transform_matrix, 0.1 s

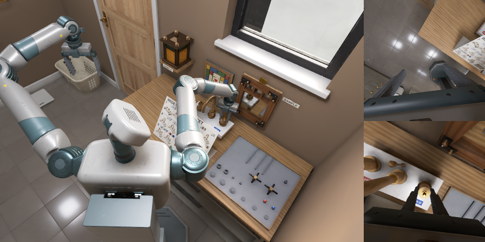R 634 -481 118, 0 0 -100, -41 -91 0, 38. L 605 323 514, 0 0 -100, 0 -100 0, 128. Base. Camera -328 -185 1279, 63 -1 -78, 2 -100 2
right matrix: 0.911 -0.413 0.001 0.634 -0.413 -0.911 -0.001 -0.481 0.001 0.001 -1.000 0.118; gripper: 0.038
left matrix: 1.000 0.000 -0.002 0.605 0.000 -1.000 -0.001 0.323 -0.002 0.001 -1.000 0.514; gripper: 0.128
base: 0.000 0.000 0.000

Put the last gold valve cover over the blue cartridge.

right matrix: 0.911 -0.413 0.001 0.635 -0.413 -0.911 -0.001 -0.481 0.001 0.001 -1.000 0.118; gripper: 0.000
left matrix: 1.000 0.000 -0.001 0.605 0.000 -1.000 0.000 0.323 -0.001 0.000 -1.000 0.514
